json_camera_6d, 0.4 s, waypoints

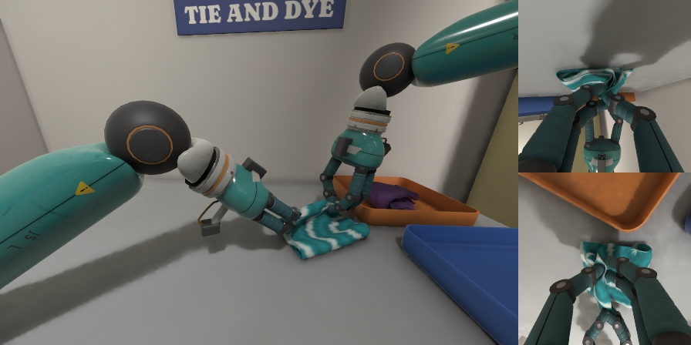R 154 62 351, -16 91 39, 41 42 -81, 0, tips 0 -9 147, 12 6 147, -12 6 148. L 51 75 307, 68 47 57, -39 -43 81, 0, tips 0 5 146, 12 -7 148, -12 1 145. Base. Head 6 17. Camera 207, 0 -96 -29
{"right": {"position": [0.154, 0.062, 0.351], "rotation": [0.898, -0.027, 0.439, 0.409, 0.421, -0.810], "gripper": 0.000, "thumb": [0.000, -0.009, 0.147], "index": [0.012, 0.006, 0.147], "middle": [-0.012, 0.006, 0.148]}, "left": {"position": [0.051, 0.075, 0.307], "rotation": [-0.624, 0.774, 0.108, -0.391, -0.429, 0.815], "gripper": 0.000, "thumb": [0.000, 0.005, 0.146], "index": [0.012, -0.007, 0.148], "middle": [-0.012, 0.001, 0.145]}, "base": [0.000, 0.000, 0.000], "head": [0.102, 0.298]}

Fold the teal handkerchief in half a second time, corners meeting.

{"right": {"position": [0.154, 0.062, 0.351], "rotation": [0.898, -0.027, 0.439, 0.409, 0.421, -0.810], "gripper": 0.000, "thumb": [0.000, 0.007, 0.139], "index": [0.012, -0.005, 0.142], "middle": [-0.012, -0.008, 0.142]}, "left": {"position": [0.050, 0.075, 0.308], "rotation": [-0.623, 0.775, 0.107, -0.391, -0.427, 0.815], "gripper": 0.000, "thumb": [0.000, -0.009, 0.138], "index": [0.012, 0.007, 0.142], "middle": [-0.012, 0.008, 0.142]}, "base": [-0.007, -0.003, 0.000], "head": [0.102, 0.298]}
